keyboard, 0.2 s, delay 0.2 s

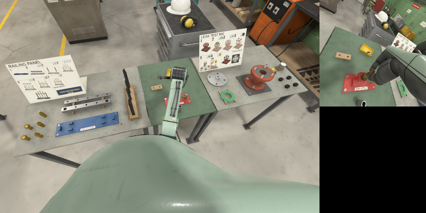R 101 733 608, -1 100 0, 24 1 97, 0, tips 19 43 148, 23 68 150, 8 53 77, -13 50 68. Base. Camera 1791, 0 86 52, 100 0 0

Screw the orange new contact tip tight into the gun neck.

> w1 e15
